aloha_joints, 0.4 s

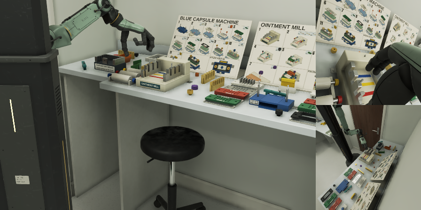R joints 33 -3 115 -25 -72 38, 453 -329 161, 12 -14 -98, 32 -93 17, 87, tips 20 4 149, 30 109 150, 8 112 150, -14 48 80. Torso joints 826. Base. Camera -1262 -509 533, 94 5 -35, 5 -100 -1
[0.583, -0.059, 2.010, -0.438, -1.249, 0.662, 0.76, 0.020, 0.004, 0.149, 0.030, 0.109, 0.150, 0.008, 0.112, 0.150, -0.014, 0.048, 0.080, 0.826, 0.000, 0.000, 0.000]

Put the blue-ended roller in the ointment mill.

[0.608, -0.091, 1.996, -0.074, -1.210, 0.117, 0.47, 0.020, 0.022, 0.149, 0.030, 0.092, 0.150, 0.008, 0.094, 0.150, -0.014, 0.048, 0.081, 0.826, 0.000, 0.000, 0.000]
